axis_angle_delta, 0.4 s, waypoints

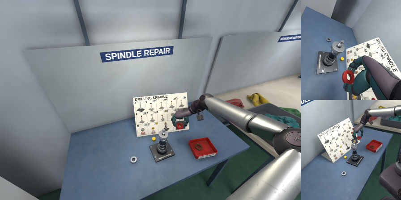R 573 19 186, 1 -1 -100, 20 98 -1, 39, tips 15 17 124, 24 70 125, 7 71 125, -10 41 56, -22 41 51. Base. Camera 30 160 765, 81 7 -58, 8 -100 0

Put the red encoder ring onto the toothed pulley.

position: -5.4 7.4 5.7; rotation: 0.03 0.05 1.00 8.9; gripper: 2.3; thumb: 0.1 1.4 -0.2; index: -0.1 -0.6 -0.1; middle: 0.0 -0.6 -0.2; ring: 0.0 0.1 -0.1; little: 0.0 0.0 -0.1
base: 0.0 0.0 0.0
